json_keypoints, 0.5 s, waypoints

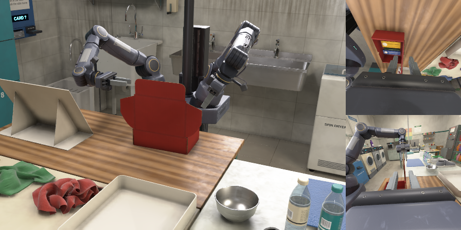R 548 -59 291, -5 100 0, 100 5 -1, 29. L 532 295 245, 2 -49 -87, 100 5 0, 30. Base. Camera 1903 727 751, -86 -36 -36, -39 92 2
{"right": {"points": [554.1, -178.8, 291.8, 523.5, -60.2, 291.4, 572.9, -57.7, 291.1]}, "left": {"points": [529.2, 353.1, 349.7, 556.7, 296.1, 244.7, 506.5, 293.8, 244.8]}, "base": [0.0, 0.0, 0.000]}

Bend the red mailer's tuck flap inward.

{"right": {"points": [553.3, -137.1, 291.1, 523.9, -18.4, 290.7, 570.3, -16.0, 290.6]}, "left": {"points": [530.4, 330.4, 309.9, 556.4, 273.9, 204.7, 510.3, 271.8, 204.6]}, "base": [0.0, -0.1, 0.000]}
